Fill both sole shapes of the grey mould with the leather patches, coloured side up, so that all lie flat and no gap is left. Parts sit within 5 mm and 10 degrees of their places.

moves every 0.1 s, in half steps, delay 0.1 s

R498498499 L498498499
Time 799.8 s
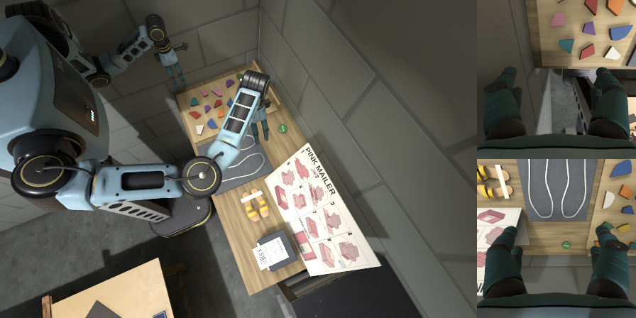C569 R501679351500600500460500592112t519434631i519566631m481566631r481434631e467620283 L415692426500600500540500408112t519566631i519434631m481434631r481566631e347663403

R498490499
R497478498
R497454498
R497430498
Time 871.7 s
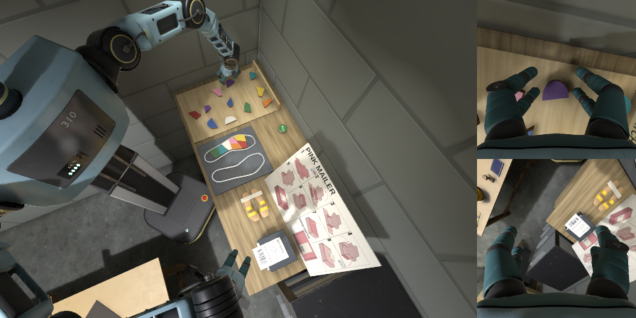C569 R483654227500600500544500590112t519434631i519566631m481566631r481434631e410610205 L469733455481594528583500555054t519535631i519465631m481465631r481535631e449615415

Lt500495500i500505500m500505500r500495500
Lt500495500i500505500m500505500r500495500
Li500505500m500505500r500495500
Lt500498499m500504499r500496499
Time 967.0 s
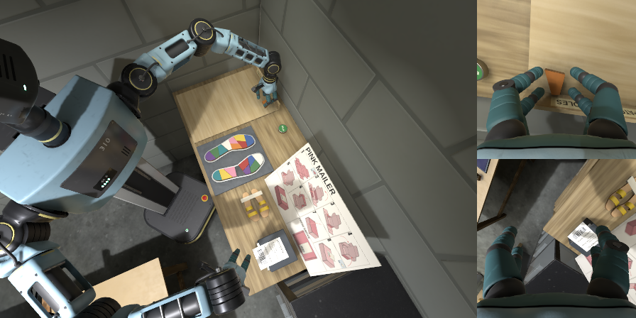C569 R483684227500600500544500590112t519434631i519566631m481566631r481434631e410640205 L517730416491599494445500584039t519527631i519473631m481472631r481527631e455637413

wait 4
L496496498
hold
hold
L496498498
hold
hold
L496508498
L496516498
L496526498
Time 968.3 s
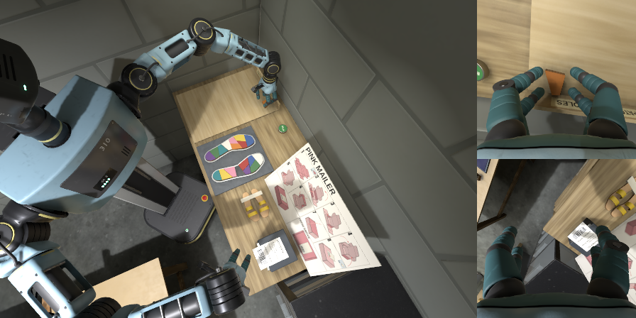C569 R483684227500600500544500590112t519434631i519566631m481566631r481434631e410640205 L516730416491599494445500584039t519527631i519473631m481472631r481527631e454637413

L498528499t500495500i500505500m500505500r500494500
L498524499m500510500r500490500
L496518498t500495500i500505500r500495500
Lt500495500i500505500m500504500r500495500
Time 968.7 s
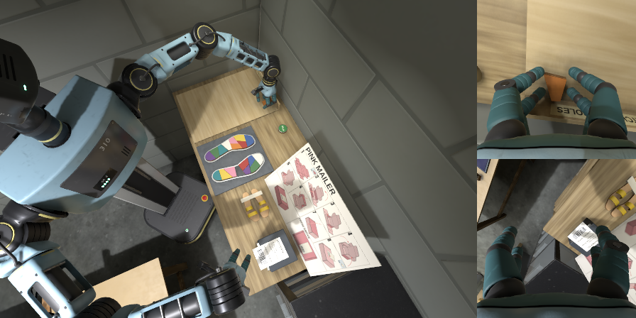C569 R483684227500600500544500590112t519434631i519566631m481566631r481434631e410640205 L516735416491599494445500584032t519524631i519476631m481476631r481523631e456640411

Lt500495500i500505500m500499500r500500501
L498500499t500498499i500502499m500503499r500497499
L498500499t500498499i500504499m500506499r500494499
Lr500494498
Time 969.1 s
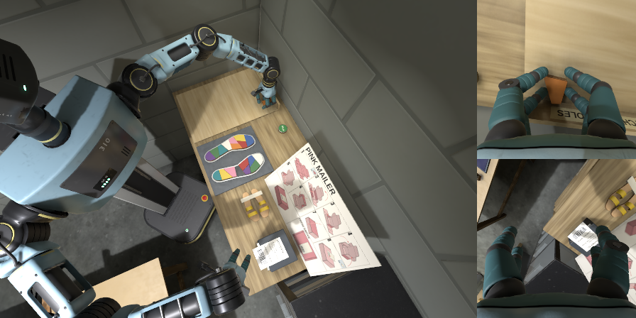C569 R483684226500600500544500590112t519434631i519566631m481566631r481434631e410640205 L516736416491599494445500584022t519519631i519481631m481478631r481521632e456640411

L496496498t500498499i500504499m500508498r500493498
L496478498
L494460490500496500500
L484446455501480498500t500499500
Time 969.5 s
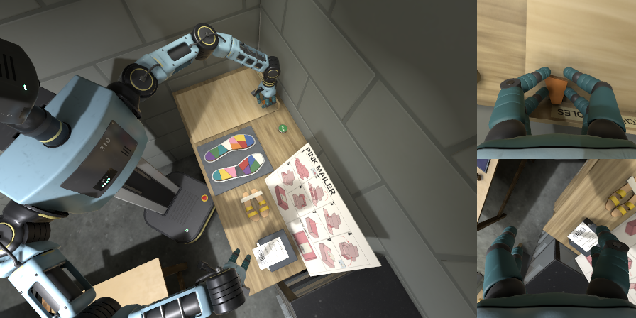C569 R483684227500600500544500590112t519434631i519566631m481566631r481434631e410640205 L516735416491599494445500584017t519517630i519484630m481480631r481520631e456640411

L468444412503464499500
L456454376503448499500
L450466357503440499500
L450478350501436498500
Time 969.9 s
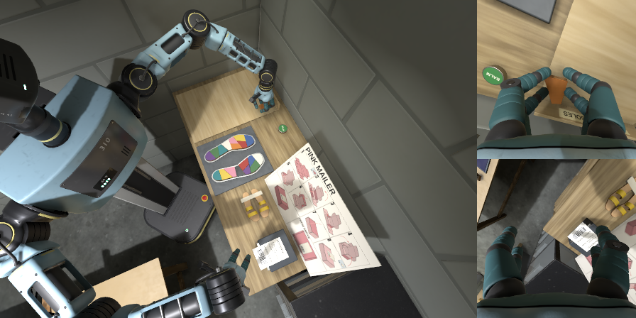C569 R483684227500600500544500590112t519434631i519566631m481566631r481434631e410640205 L511726400494600494427499569016t519516630i519485630m481480631r481520631e450632416

L449484347498434499500
L449488347498434499500
L450492345498434499500
L450496345498434499500
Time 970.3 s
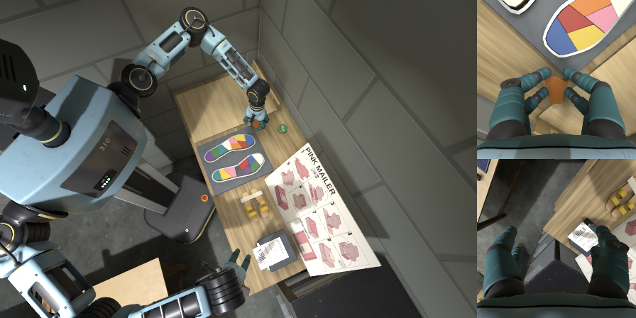C569 R483684227500600500544500590112t519434631i519566631m481566631r481434631e410640205 L503723374497600494406500535016t519516630i519485630m481480631r481520631e449630417

L449500347496432500500
L449502347496432500500
L450504350496432500500e551552448
L452510358496436500500
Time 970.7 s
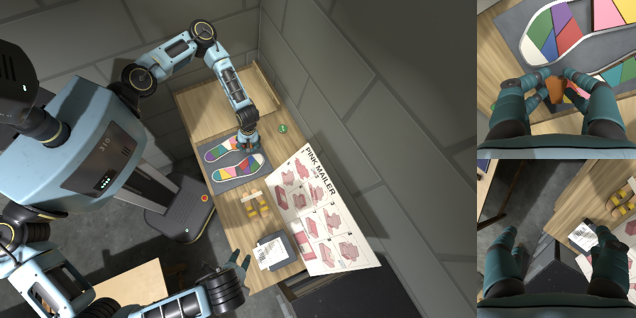C569 R483684227500600500544500590112t519434631i519566631m481566631r481434631e410640205 L494724347501600492400500495016t519516630i519485630m481480631r481520631e455637412

L456514371496440498500
L463524400496454500500
L472530430496468498500
L483526464497482501500
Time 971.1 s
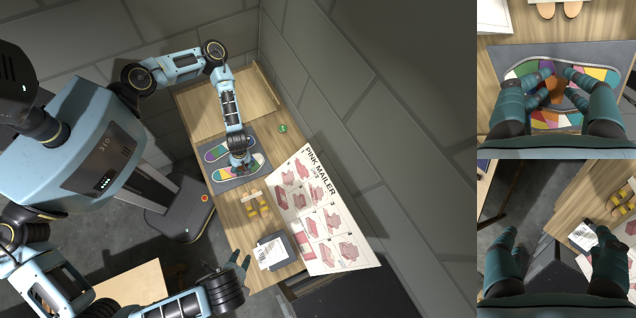C569 R483684226500600500544500590112t519434631i519566631m481566631r481434631e410640205 L487727325504600491407500462016t519516630i519485630m481480631r481520631e464647401

L492518485
L497508496
hold
hold
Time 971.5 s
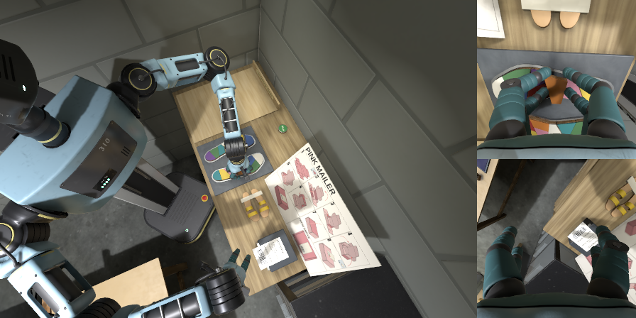C569 R483684227500600500544500590112t519434631i519566631m481566631r481434631e410640205 L486730322504599491410500457016t519516630i519485630m481480631r481520631e465651397

hold
hold
hold
L499500502
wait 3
L497502501
L497506501501498498500
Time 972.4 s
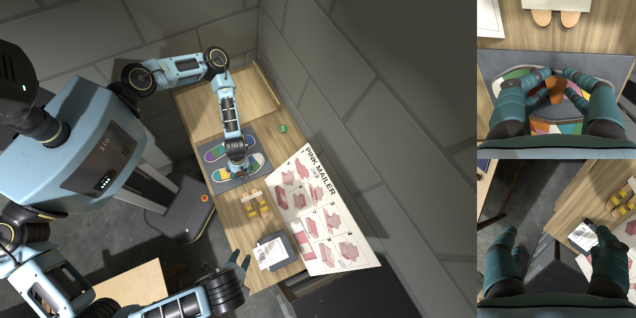C569 R483684226500600500544500590112t519434631i519566631m481566631r481434631e410640205 L487731322504599490410500457016t519516630i519485630m481480631r481520631e465651397

L496510500
L496510498
L498506499
hold
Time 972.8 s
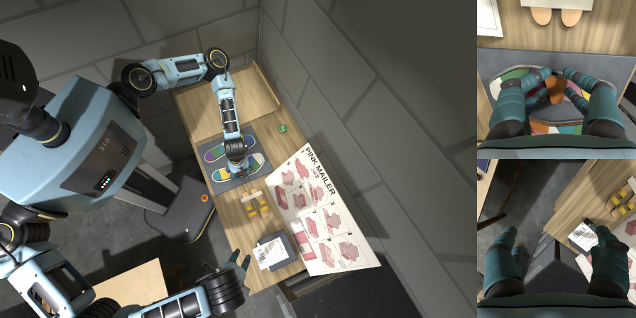C569 R483684226500600500544500590112t519434631i519566631m481566631r481434631e410640205 L486732322505599491410500456016t519516630i519485630m481480631r481520631e465652397

hold
hold
Lt500502501i500498501m500504499r500496499
Lt500507501i500493501m500498500r500502500
Lt500509501i500490501m500495500r500505500
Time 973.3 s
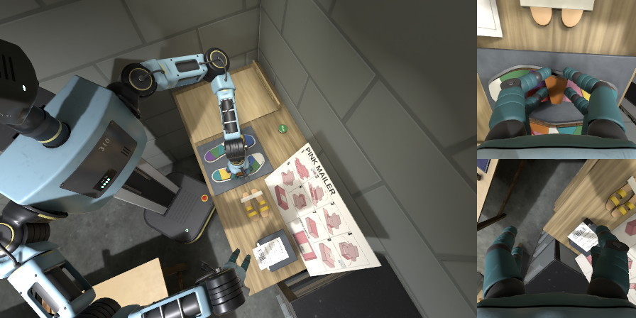C569 R483684226500600500544500590112t519434631i519566631m481566631r481434631e410640205 L486733322505599491410500457017t519517630i519484630m481479631r481521631e465652397

Lt500508501i500491501m500494500r500506500
hold
Lt500502500r500502500
Lm500499500
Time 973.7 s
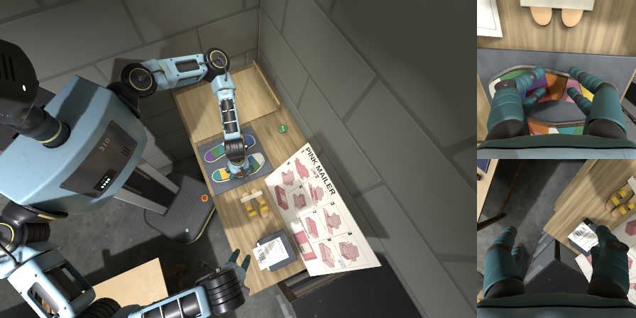C569 R483684226500600500544500590112t519434631i519566631m481566631r481434631e410640205 L486733322505599491410500457035t519526631i519475631m481474631r481526631e465652397

Li500499500
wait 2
L497480505498500499500
L498462517
L500442555495500497500
L503432595491500495500t500506500i500494500m500494500r500506500
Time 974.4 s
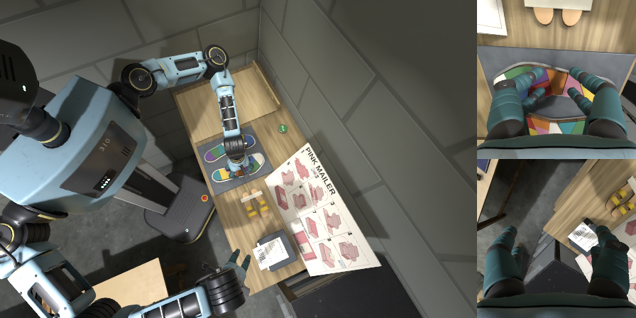C569 R483684226500600500544500590112t519434631i519566631m481566631r481434631e410640205 L487729324505599490410500457036t519526631i519474631m481473631r481526631e464650399

L503430629488500496500t500518500i500482500m500483500r500518500
L503432645488500496500t500529500i500471500m500471500r500529500
L504434652488500493500t500532500i500466500m500466500r500534500
L506438653488500493500i500474499m500474499r500526499e379386559
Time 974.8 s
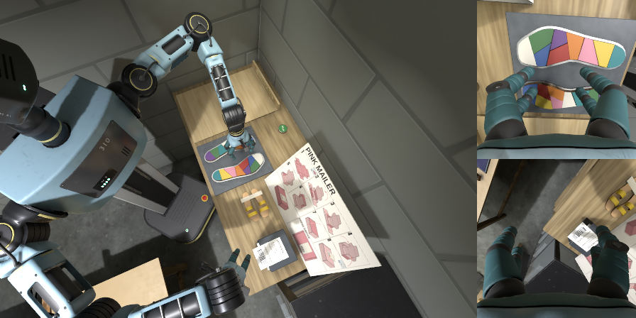C569 R483684227500600500544500590112t519434631i519566631m481566631r481434631e410640205 L488717346508598483410500457077t519548632i519455632m481455632r481545632e452633415

L506440656488500493500t500513499e379398539
L506444653487500495500e385420524
L506446649488500493500e401438510
L505452637489500494500e417468507
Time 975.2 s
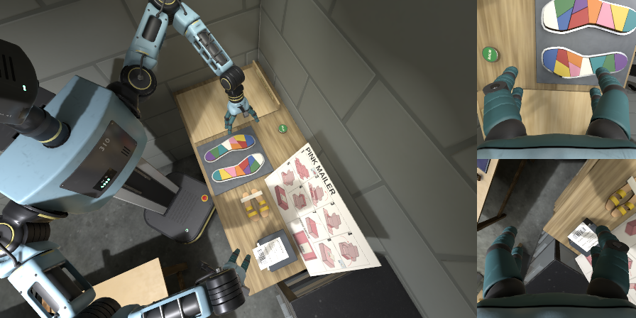C569 R483684226500600500544500590112t519434631i519566631m481566631r481434631e410640205 L489706374512596475410500457112t519566631i519435631m481435631r481565631e431614423

L503462611491500495500i500499500m500499500e439484503
L502474585493500496500e460498503
L501486553
L499494527498500499500
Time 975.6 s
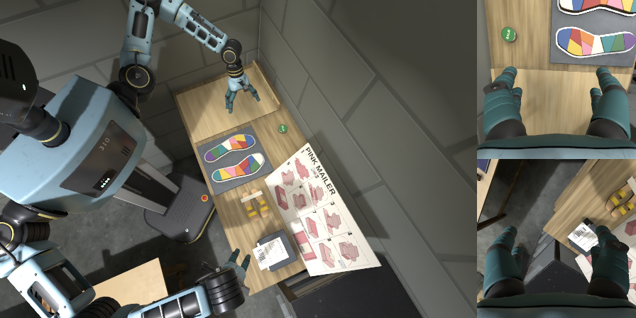C569 R483684227500600500544500590112t519434631i519566631m481566631r481434631e410640205 L490700393515594469410500457112t519566631i519434631m481434631r481566631e418609424

hold
L496500503
hold
hold
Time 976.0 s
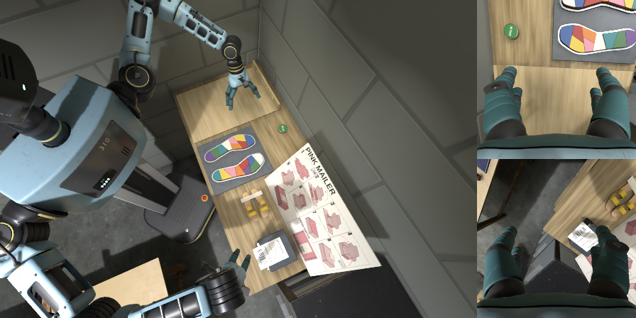C569 R483684226500600500544500590112t519434631i519566631m481566631r481434631e410640205 L490700395515594469410500457112t519566631i519434631m481434631r481566631e416610424

hold
hold
hold
hold
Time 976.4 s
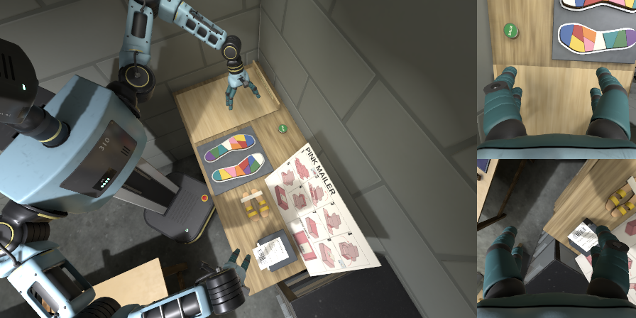C569 R483684227500600500544500590112t519434631i519566631m481566631r481434631e410640205 L490700395515594469410500457112t519566631i519434631m481434631r481566631e416610424

hold
hold
L498498499
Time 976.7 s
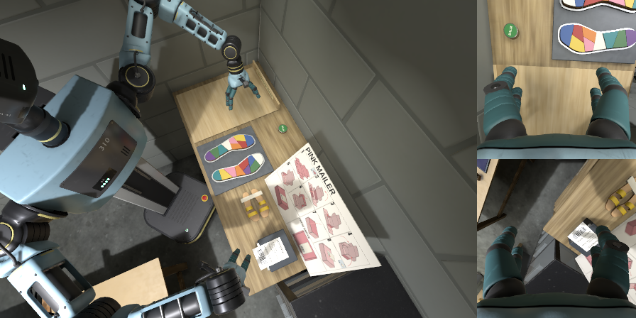C569 R483684227500600500544500590112t519434631i519566631m481566631r481434631e410640205 L490700395515594469410500457112t519566631i519434631m481434631r481566631e416610424

done
